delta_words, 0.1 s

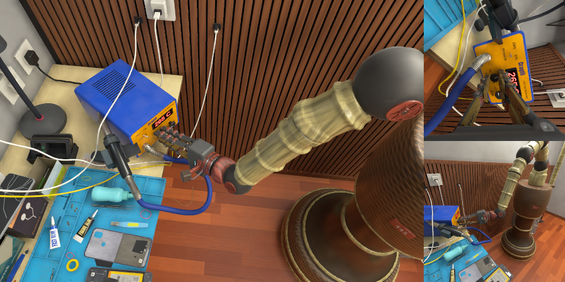R -130 752 468, -77 22 59, -4 -95 31, 21. Camera 804, 2 86 52, 100 -2 0

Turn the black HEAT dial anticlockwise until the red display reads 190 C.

R up 1 tipaway 7 tipright 5 close 9
